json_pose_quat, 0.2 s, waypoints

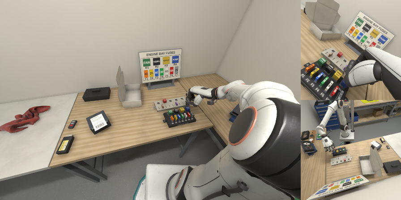R 527 -101 122, 11 16 -98, 86 48 17, 0, tips 48 83 122, 24 79 180, 8 64 122, -15 61 120, -39 62 119. Base. Camera 23 158 641, 72 2 -69, 3 -100 0
{"arm": {"position": [0.527, -0.101, 0.122], "rotation": [0.008, 0.502, 0.860, 0.096], "gripper": 0.000, "thumb": [0.048, 0.083, 0.122], "index": [0.024, 0.079, 0.180], "middle": [0.008, 0.064, 0.122], "ring": [-0.015, 0.061, 0.120], "little": [-0.039, 0.062, 0.119]}, "base": [0.000, 0.000, 0.000]}

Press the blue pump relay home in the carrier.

{"arm": {"position": [0.528, -0.102, 0.121], "rotation": [0.008, 0.502, 0.860, 0.097], "thumb": [0.030, 0.063, 0.114], "index": [0.024, 0.073, 0.178], "middle": [0.009, 0.061, 0.110], "ring": [-0.015, 0.057, 0.094], "little": [-0.031, 0.056, 0.085]}}
